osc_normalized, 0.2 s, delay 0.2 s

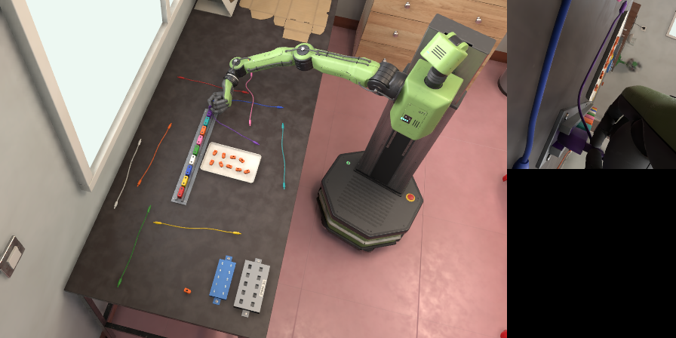R 429 -739 47, 82 -51 -28, 52 85 -3, 0, tips 17 41 106, 18 58 108, 6 46 62, -10 44 55. Base. Camera 1500 37 1669, -48 -24 -84, -54 84 7

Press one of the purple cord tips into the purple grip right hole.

[0.001, 0.001, -0.021, 0.001, 0.000, 0.005, 1.00, 0.000, 0.000, 0.000, 0.000, 0.000, 0.000, 0.000, 0.000, 0.000, 0.000, 0.000, 0.000, 0.000, 0.000, 0.000]
